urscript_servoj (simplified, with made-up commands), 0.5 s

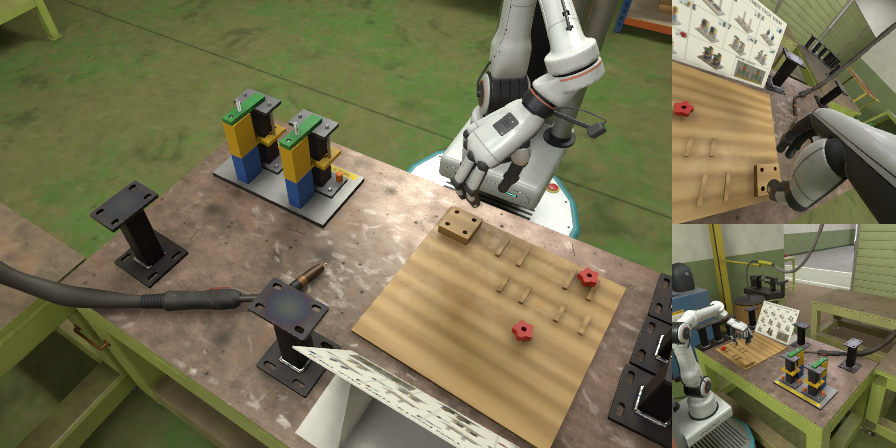R joints -31 -14 114 -61 85 52, 477 120 170, -5 -3 -100, 80 -60 -2, 51, tips 22 30 176, 34 103 178, 9 103 178, -14 58 94, -30 56 84. Torso joints 172. Base. Camera 1283 312 981, -53 -39 -76, -54 84 -5
servoj([-0.5480, -0.2414, 1.9914, -1.0574, 1.4827, 0.8996])
rq_move(159)
set_thumb([0.022, 0.030, 0.176])
set_index([0.034, 0.103, 0.178])
set_middle([0.009, 0.103, 0.178])
set_ring([-0.014, 0.058, 0.094])
set_little([-0.030, 0.056, 0.084])
set_torso([0.172])
set_base([0.000, 0.000, 0.0000])

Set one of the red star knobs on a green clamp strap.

servoj([-0.7519, -0.1410, 1.9877, -1.0066, 1.3076, 0.9930])
set_thumb([0.022, 0.031, 0.176])
set_index([0.034, 0.102, 0.178])
set_middle([0.009, 0.104, 0.178])
set_ring([-0.014, 0.058, 0.093])
set_base([0.000, 0.000, 0.0001])
